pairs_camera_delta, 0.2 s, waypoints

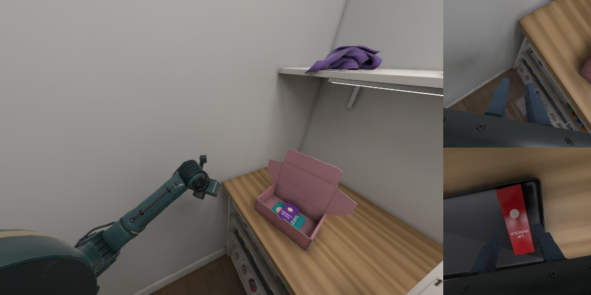R 782 510 183, 0 86 51, 42 46 -78, 52. L -50 180 598, 17 51 84, 94 18 -30, 25. Base. Head 19 31. Camera 591, 0 -86 -51

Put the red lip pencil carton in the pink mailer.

R: position x=+2 y=+22 z=+12 | base forward=+0 left=+0 turn_left=+0.0
